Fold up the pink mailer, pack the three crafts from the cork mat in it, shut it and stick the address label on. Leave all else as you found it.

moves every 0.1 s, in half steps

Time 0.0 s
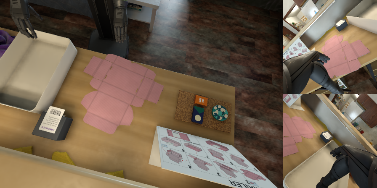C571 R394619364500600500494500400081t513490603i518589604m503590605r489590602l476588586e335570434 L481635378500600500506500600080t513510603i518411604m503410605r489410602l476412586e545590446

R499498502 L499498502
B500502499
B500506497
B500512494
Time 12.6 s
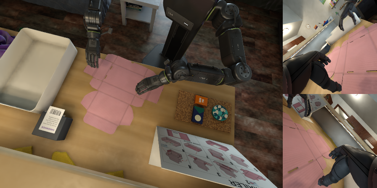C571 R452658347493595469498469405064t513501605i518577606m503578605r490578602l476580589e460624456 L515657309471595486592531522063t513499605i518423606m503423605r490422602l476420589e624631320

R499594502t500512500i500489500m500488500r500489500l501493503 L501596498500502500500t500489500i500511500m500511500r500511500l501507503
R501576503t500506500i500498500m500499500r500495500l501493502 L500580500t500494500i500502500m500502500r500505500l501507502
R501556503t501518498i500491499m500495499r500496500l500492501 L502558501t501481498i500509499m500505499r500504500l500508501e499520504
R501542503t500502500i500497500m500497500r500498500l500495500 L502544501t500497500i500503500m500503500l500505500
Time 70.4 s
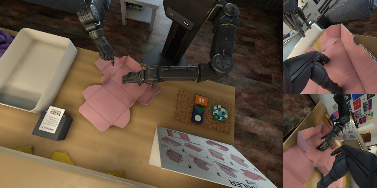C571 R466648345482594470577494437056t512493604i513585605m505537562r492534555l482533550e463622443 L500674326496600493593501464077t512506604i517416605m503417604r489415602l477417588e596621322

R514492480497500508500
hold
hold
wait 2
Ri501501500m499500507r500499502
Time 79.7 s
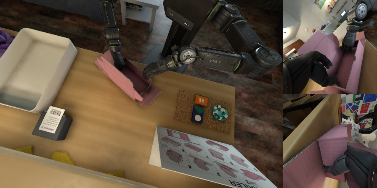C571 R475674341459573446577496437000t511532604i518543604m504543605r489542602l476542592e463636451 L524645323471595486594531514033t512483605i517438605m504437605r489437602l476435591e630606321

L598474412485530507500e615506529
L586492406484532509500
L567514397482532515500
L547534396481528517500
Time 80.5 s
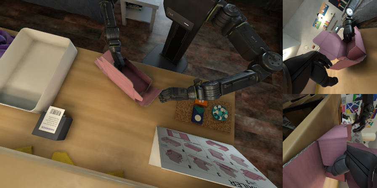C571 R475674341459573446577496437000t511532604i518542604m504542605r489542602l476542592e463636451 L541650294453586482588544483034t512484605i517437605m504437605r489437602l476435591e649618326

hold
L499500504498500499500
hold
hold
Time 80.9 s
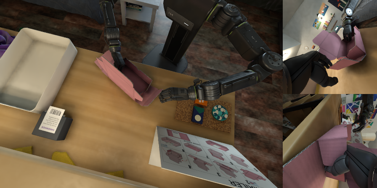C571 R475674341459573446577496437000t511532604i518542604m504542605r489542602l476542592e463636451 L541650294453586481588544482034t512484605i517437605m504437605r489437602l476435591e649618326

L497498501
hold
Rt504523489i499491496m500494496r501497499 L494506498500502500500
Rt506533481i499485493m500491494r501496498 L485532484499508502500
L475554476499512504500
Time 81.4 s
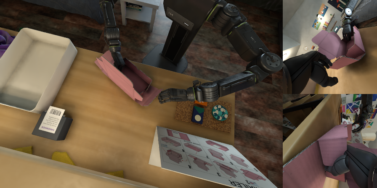C571 R475674341459574446577496437000t511533604i516542604m502542605r490542602l476542592e463636451 L539652293452586482587544480034t512484605i517437605m504437605r489437602l476435591e648619325

Rt507533481i499484492 L472556483
L474548501
L477542515497502503500
L475542521496504505500
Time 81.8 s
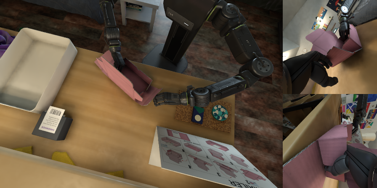C571 R475674341459573445577496437000t511532604i518542604m502542605r490542602l476542592e463636451 L535661293450585483586546477034t512484605i517437605m504437605r489437602l476435591e643624323

L470536525497512509500e480532497
L460520528498520512500e469530493
L453492530496528511500e460524492
L447472534494532511500
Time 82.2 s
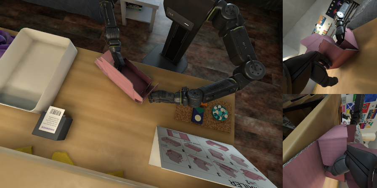C571 R475674341459573445577496437000t511532604i518542604m502542605r490542602l476542592e463636451 L528664297443581488579551466034t512484605i517438605m504437605r489437602l476435591e639629323

L442462536492534510500
L439466537492534510500e438522490
L441474534492532510500e436526494
L446486531489526507500i501498500
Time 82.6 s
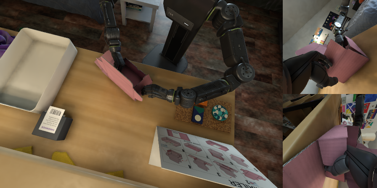C571 R475674341459573445577496437000t511532604i518542604m502542605r490542602l476542592e463636451 L518658303437577496568553449033t512484605i517439605m504437605r489437602l476435591e629633321

L454498528486516503500
L459508525479508499500i501496501
L465518519470500493500i501495501
L471524515466494490500i501496501
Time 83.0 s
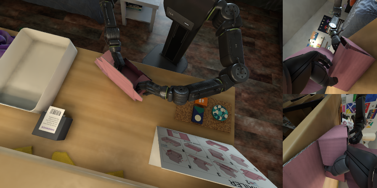C571 R475674341459573445577496437000t511532604i518542604m502542605r490542602l476542592e463635451 L512659307437577489565545439035t512484605i518437605m504437605r489437602l476435591e623633321

L479528510462490488500i500497500
L487528506461490490500i500499500
L491530501462492493500
L494530498465494496500i500502500e497474497
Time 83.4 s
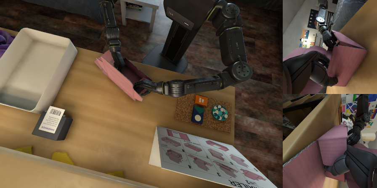C571 R475674341459573445577496437000t511532604i518542604m502542605r490542602l476542592e463635451 L510664307442575469571527435036t512484605i518434605m504437605r489437602l476435591e622629320

L498530495470494500500e499480497
L498526493475496504500t500497500i500500499m500503500r500502500l500503500
L497520490488496509500t501492499i500504500m500502500r500504500l500505500
R499518504500500500500 L495516492500498511500t501492499i500504500
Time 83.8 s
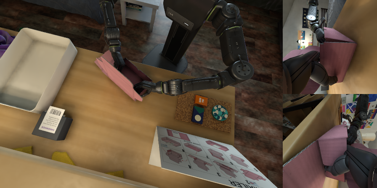C571 R475674341459573445577496437000t511532604i518542604m502542605r490542602l476542592e463636451 L509668306441569458572521434030t513480604i518435605m504439605r489440602l476439591e622627320

R497518503505500498500 L498514493509500512500t501493499i500506500m500501500r500503500
R497516503509500493500 L500516494511500510500t500493498i500506499m500502499r500502500l501502500
R497516503512500490500 L502518494509500510500t501492498i500506499m500503499r500502500
R497516503513500488500 L501518496t502492498i500506499r500502500l500502500
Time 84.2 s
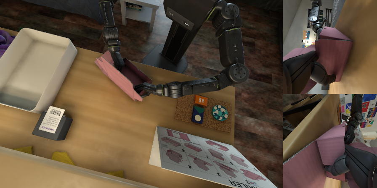C571 R475674341462576448577496436000t511532604i518542604m502542605r490542602l476542592e463635450 L509670305437568462570528435024t511476603i518438605m504440605r489442602l477441591e623634321

L501518498i500507499m500504499
R497516501507500494500 L501520498499500497500t504492498
L498520499494500493500t504491498i499507499m500504499r500503499
L498516499491500490500t503489498i499507499l500501500
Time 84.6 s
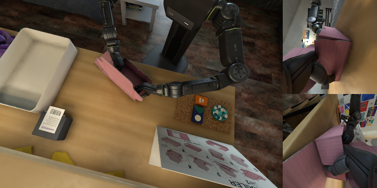C571 R475674341465579451577495437000t511532604i518542604m502542604r490542602l476542592e463634449 L509670305438568461571527435021t511474603i517440605m503441604r489443602l476442591e623634321

L496510501488502487500t503488497i500508499m500504500
L496506501488502487500t504487496i500508498m500505499
L496502501t504486496i500509498m500505499l500502500e487470495
L497502501493500495500t504485495i500509498m500505499e491478497
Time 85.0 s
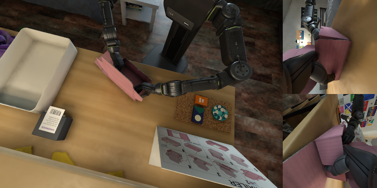C571 R475674341465580451577495437000t511532604i518542604m502542604r490541602l476541592e463634449 L510670304443570457572519433017t511472603i517442605m503443604r489444601l476444591e621628320

Lt503484494i500509498
L497502503t503482494i500511498m500506499r501502500
Lt503481493l501501500
L497504501t503480492i499512497m500506498
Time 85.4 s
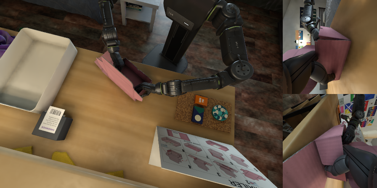C571 R475674341465580451577495437000t511532604i518542604m502542604r490541602l476541592e463634449 L510670305443570456572517433016t511472603i518443605m503444605r490445602l477445591e621627319

L497508501499500497500t503478491i499512497m501507498r500502500l500502500
L496512501497500497500t504476490i499513496
L495516502
L495520502t505475489i500513496m500507498r500503499
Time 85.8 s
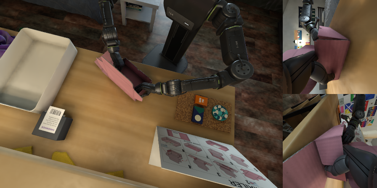C571 R475674341465579451577495437000t511532604i518542604m502542604r490541602l476541592e463634449 L510670304444570455573515433013t510471603i517446604m504446604r490446602l476446592e621626319

L495524502t505474488r500503499
L495528502t506474488i500513496m500507498r500503499
L495530502t506473487m500506497
L495532502t507472486i499511495r500503499
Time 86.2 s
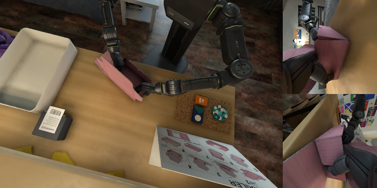C571 R475674341465579451577495437000t511532604i518542604m502542604r490541602l476541592e463634449 L510671304446571455574515434008t509470602i518450604m504449604r490448601l476446592e620625319

L495534502i499510496m500505498
L495536502t505481492i499506497m500503499r500501500
Lt502496499i500499500m500499500r500499500
Lt501502501i501496502m500497501l500499500
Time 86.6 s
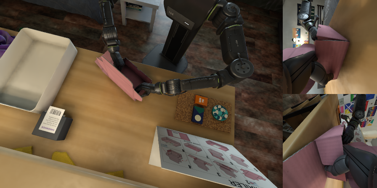C571 R475674341465579451577495437000t511532604i518542604m502542604r490542602l476541592e463635449 L510672304447572455575514435005t507470602i517453602m503451603r489449601l476446592e620625319

Lr500498500
Li501498501
Li500501500
Lt502497499
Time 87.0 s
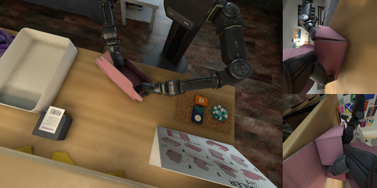C571 R475674341465579451577495437000t511532604i518542604m502542604r490542602l476541592e463635449 L509672305446572456574515434012t507474603i518450604m503448604r489447601l476446592e619626319

Lt503496499
hold
Lt503495499
Lt503494499
Lt504494499
R499504497500500500500 Lt504493498
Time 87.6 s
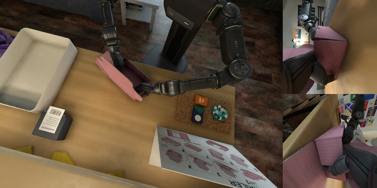C571 R475674341465579451577495437000t511532604i518542604m502542604r490541602l477541592e463634449 L509672305446572456574515434012t507474603i518451604m503448604r489447601l476446592e619626319

hold
Lt504493498
R499504497 Lt504492498
R499502497 Lt505492498
Lt505491498
R499502497500500500500
Lt505491497
Rt505529485i498486493m502492496 Lt505492497i500498500m500498500r500499500l500498500
Rt502513495i499494497m501497498r500499500l500499500 L498512499t505493498i500497500m500497500r500497500l500497500
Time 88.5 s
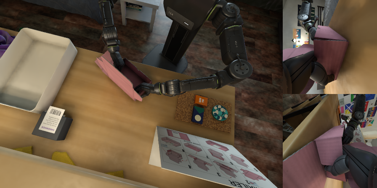C571 R475674341464579450577495437000t512532604i518542604m502542604r490541602l477541592e463634449 L509672305446572456574515434011t508473603i518451604m503448604r489447601l476445592e620626319

Rt500499500i500501500m500501500r500501500l500501500 L499492502495504502500i500497500
Rt500499500r500501500 L504466508499500496500t504494498
Rt500499500i500502500m500502500r500502500l500501500 L511438517505496487500
Rt500499500i501503501m500503500r500503500l500503500 L515416529512490479500t503502500i500492501m500493501r500494501l500492500e502414501
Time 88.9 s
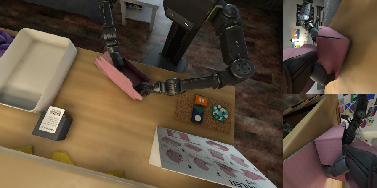C571 R475674341465579450577495437001t511529605i518542604m501543604r490543602l477542592e463634449 L510668305449574456575512435013t512472602i518448604m503445604r489444601l476443592e620621319

Rt500497499i501507501m499505500r500506500l499506500 L517412536519486471500t503513501i500485501m500487501r500488501l500487500e488410504
R501496504503504499500t501491499i501515501m499510500r500510501l499516500 L506426543524482470500t503523502i500481501m500484501r500487501l500485500e474416507
R495486507505508498500t501498500i500511501m500505500r500504500l499508500 L494446547528478470500t502530501i500480501m500482501r500483500l501486499
R494462511508512496500t501496501i500514501m501507501r500507500l500507500 L481462551531476473500t499523501i500483500m500482500r500482500l501487497
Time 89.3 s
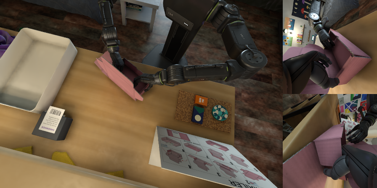C571 R474673341464580452576495435017t512523604i519554605m501551604r489551602l476554592e463634449 L512656312467586462582507443052t515493604i518428606m503428605r489429603l476426592e617607320

R495440513509512493500t501495501i499507501m501508501r500506500l501507500 L476470553530476475500t498514500i500488500r500486500
R499418519513512483500t500495500i499504500 L472476554532476477500t498504500l500494497
R500404523516512474500t500497500i499500500m502505500r500506500 L468486552530478477500
R486414533517508466500 L458514544530484477500
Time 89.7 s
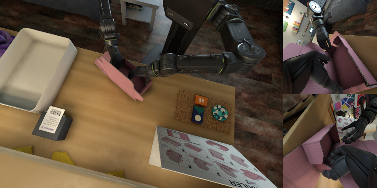C571 R474661344468586460571494430027t512519604i518560605m502559605r489557602l477561592e462628450 L508652321485596476590503457078t513506604i518415606m503416605r489415603l477418589e608600322

R467438543516504461500m501501500 L449548535528492481500
R448468554515500459500 L452580521524500486500e421554507
R436484558511500457500 L461596509519504490500
R430502564507498458500 L478592501513504494500
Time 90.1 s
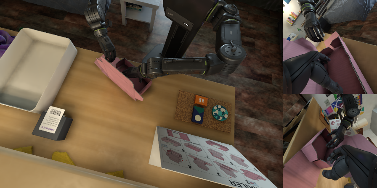C571 R468653351486594468567486427028t512519605i517560605m503560605r489560602l477561592e461627454 L501661326495599489591500460078t513506604i518415606m503416605r489415603l477418589e595607324

R427518567502498458500e500522536 L492578499
R430536564495498466500 L500560500
R440548555492500476500 L502548501
R461540537492500486500 L502530501500500500500
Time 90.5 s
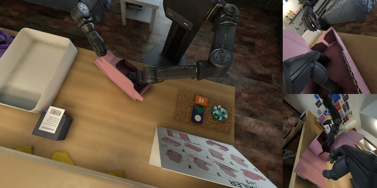C571 R455658363509594467563469429028t512519605i517560605m503560605r489560602l477561592e461631461 L498674326497600493591500458077t513506604i518416606m504416605r489415603l477418589e592614324

R480524518496500494500
L503520499i500500499m500499501
hold
hold
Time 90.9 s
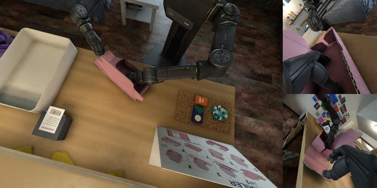C571 R453661366512593465562466429028t512519605i517560605m503560605r489560602l477561592e461633463 L498675326496600494591501458078t513507604i518415605m503417604r489415603l477418589e592615324

R499504496500494500500 Lm500498502
R498512495498490499500 Li499500500
R489538500492494493500 Lm500497502
R485562507486502486500 Lt500498501i499500501
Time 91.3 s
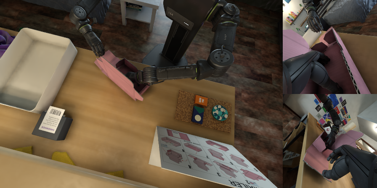C571 R453663365514592464564464432028t512519605i517560605m503560605r489560602l477561592e462635461 L498674326496600494591501458078t513507604i517415605m503417604r489415603l477418589e592616324

R492566505486506486500 Li500500501m500496502
R503548497
R520526482
R529510474t500503500i500498500m500497500r500497500l500498500
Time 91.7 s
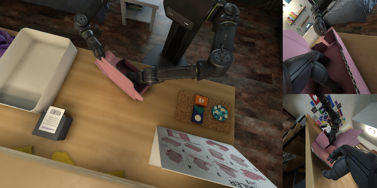C571 R452672365519589458560456433028t512519605i517560605m503560605r489560602l477561592e463641462 L498674326495600494591502459078t513506605i517415606m503417605r489415603l477418589e592616324

R528496476504498501500t501505499m500499500 Lm500495502
R518484485505496504500t501513497i500494499m500497499r500494500l500495500 Li501501499
R509478493506494507500t500504500i500496500m500496500r500496500
R506480496506494507500t500502500i500499500m500499500r500496500l500496500
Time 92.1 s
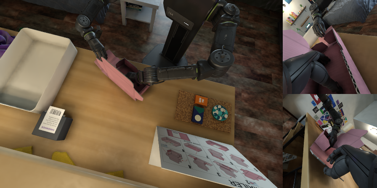C571 R456670362518590461562459433016t513527603i517555605m503556605r489555602l477557592e463640460 L498674326495600494591502459077t513506605i518417605m504416605r489415603l477417589e593616324

R504480495506494507500t501508498i500497499m500498499e495478490 Li500499500m500495501
R504482495506494507500t502519492i500491497m500496498
R504482495506494507500t503523490i500489496m500494498 Lm500494501
R506486496507494505500t502516492 Lt499498500
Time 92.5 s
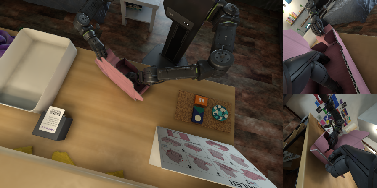C571 R457667362515592464566464434001t514537600i517550603m503552603r489553602l477555592e462637458 L498674326495600494591502459077t513506605i518415605m504416605r489415603l477417588e593616324

R506486496507494505500t502514494i499489496m500494499r500497500l500496500 Lm499494501
R506488496506494507500i499488496r500496500
R507488494506494507500t502514494i500487496r500496500l500496500 Lm499494501
R510488491506494507500t502515493i500487496m501494498r500497500l500497500 Lt499498500
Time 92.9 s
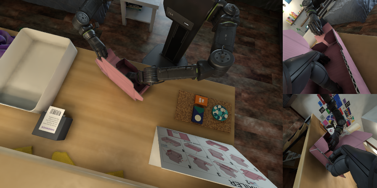C571 R458665361513594468569468435000t513538601i517550604m503550604r489550602l477551592e462635456 L498674326495600494591502459078t513506604i518415605m504416605r489415603l477417588e593616324

R522482480510496512500t502517492i500487495m501494498r501496499l500497500
R534480472515498518500i499486495m501494498 Lm499493500
R538480465518500521500t503518491m500494498r500496499l500498500
R538484465520500522500m500494498l500497499 Lt499498501
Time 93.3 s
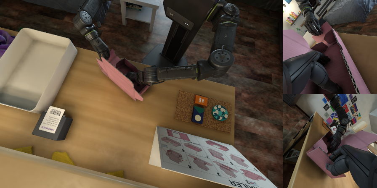C571 R461662358507596474573477435000t513538601i517548604m504549604r490549602l477549592e462631451 L498674326495600494591502459078t513507604i518415605m504416605r489415603l477417588e593616324

R538486467520500522500
R538486467520500522500i500489495r501496498
R538478467520502522500m500496498l501494498e508456448 Lt500497501m499492501
R539468463521502525500
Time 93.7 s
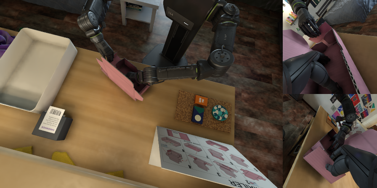C571 R467659353493599488575497434000t513536602i516546604m504547604r489549603l476552593e463625443 L498674326495600494591502459078t512506604i518416605m503417605r489415603l477417588e592616324

R542460462520502522500i500491496e517440442 Lm499491501e492504504
R544460461516502521500t504520490r500497499e521436444
R545468459513502517500l502493498e524442447
R545476459510502514500e527444450
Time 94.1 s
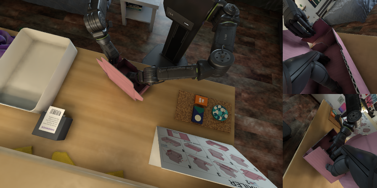C571 R474652347480598499574514434000t513537601i516546604m503548604r489549603l477552592e466615434 L499674326495600494591502459077t512505605i518415605m503416605r489415603l477417588e592616324

R543488458507502509500l501494499
R540494461504502506500t503515493i500492496m500497498l501496499 Lt500499500
R529498472t501505498i500497499m500499499r500499500l500499500
R514500486t500499500i500501500m500501500r500501500l500501500 Lm499492500
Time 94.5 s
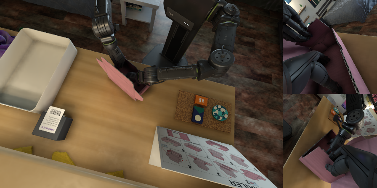C571 R480650341476597504573521435000t513536602i516546604m503548604r489549603l477552593e470610426 L499674326495600494591502458077t512505605i518416605m503416605r489415603l477417588e592615324

Rt499500499r500502500l500501500 Lt500499500
Rt499500499i500503500m500502500r500503500l500502500 Lm499491500
Rt500500499i500503500m500503500r500503500l500502500
R498500499500500500500t500496500i500506500m500506500r500507500l500504499
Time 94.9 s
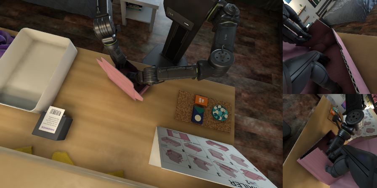C571 R481650341476597503573520434004t513532602i516549604m503550604r489552603l478554593e470610426 L499674326495600494591502458077t512505604i518415605m503415605r489415603l477417588e592615324

Rt500492502i500506501m500506501l500505499
Rt500490502i501505501l499504499
Rt500490502i501503501r500501499 Lt501500500
Rt500493501m500501500
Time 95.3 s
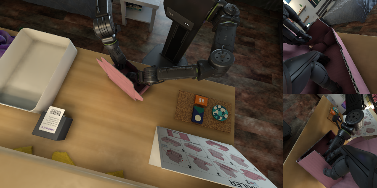C571 R481650341475597503573521435019t513523604i517555605m503555605r489557603l477559592e470609426 L499674326495600494591502458077t512505604i518415605m503415605r489415603l477417588e592615324

Rt500495501i500501500m500501500
R497500501498500499500t500498500i500501500
R488486510491502490500t499500500
R476472519482504480500t500498500i500504500m500504500r500504500l500503500
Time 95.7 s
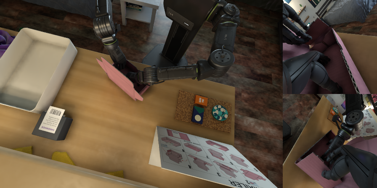C571 R481649341476597502573519434027t513517605i517556605m503556605r489557602l477559592e470610427 L499674326495600494591502458077t513505604i518415605m503415605r489415603l477417588e592615324

R464462529474508473500t500496500i500506500m500506500r500506500l500506500
R458462538472512473500t500497499l500505500
R451470546470518476500t500500499e465516589 Lt500501500
R447478551471522481500t500502500
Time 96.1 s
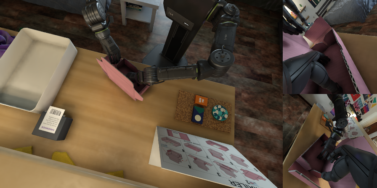C571 R475643346491599487570497428036t513514604i517562605m503562605r489563602l477565592e464613439 L499674326495600494591502458077t513506604i518415605m504415605r489415603l477417588e592615324

R443486556471526485500t500502500
R443492556471528487500
R447502553472530490500
R450516550472530490500
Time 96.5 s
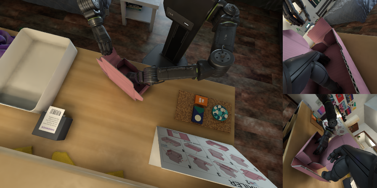C571 R467641354495596473558481421034t513515604i517562605m503562605r489563602l477565592e460617457 L499674326495600494591502458078t512506605i518416605m503415605r489415603l477417588e592615324

R454528545473530492500
R457538542473532492500
R460542541474532495500 Lt501501500
R463542538476530496500 Lm499491499
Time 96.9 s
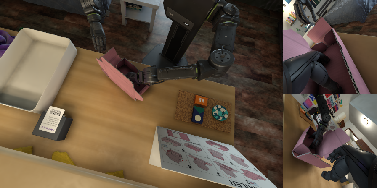C571 R458646363492590457539463416034t513516604i517562605m503562605r489563602l477565592e461622473 L499674326495600494591502458078t512506605i518416605m503416605r489415603l477417588e592615324

R475528527482522496500
R487514512
hold
Lm500496500
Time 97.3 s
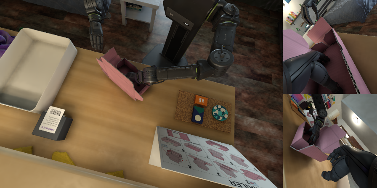C571 R455649366489586451530456416034t513516604i517562605m503562605r489563602l477565592e462624479 L498675326496600494591501458080t512507604i518416605m503408604r489415603l477417588e592616324

R501502498 Lt500496501i500502501m501502501
Lt500489502i500505501m501507501
Lt500482503i500509502m501509501
Lt501480503i500510502m500509501
hold
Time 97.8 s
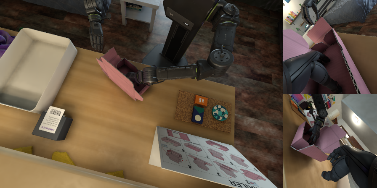C571 R455650366489586451530456416034t513516604i517562605m503562605r489563602l477565592e462624479 L498674326496600494591501458077t512504605i517416606m503411605r489415603l477417588e592615324

R501502498 Lt501483502
Li500509501
hold
Lt501487501i500507501
Lt501490501i500506501
